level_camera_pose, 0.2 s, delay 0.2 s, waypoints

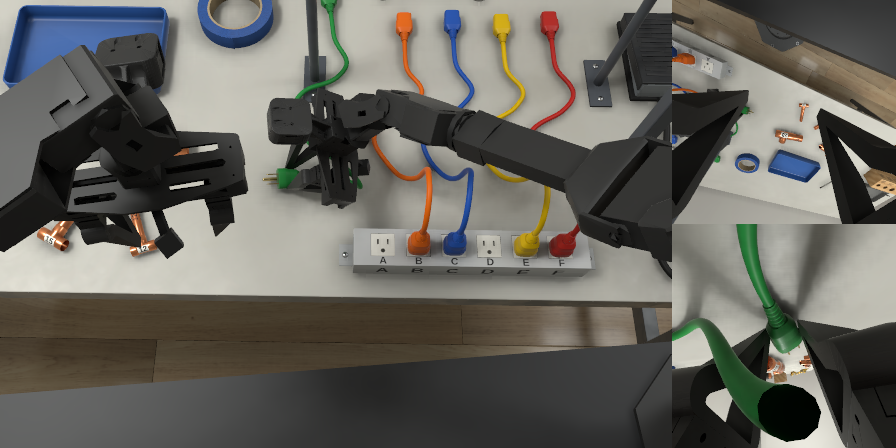R -58 817 403, -62 78 -4, 10 4 -99, 27. L -141 553 221, 2 100 -3, -99 2 -15, 66. Camera 840, 0 93 38, 100 0 0
R486704351438578496510504401027 L465638305502600497401502485066

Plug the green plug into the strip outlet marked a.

R486705351437578497510504401027
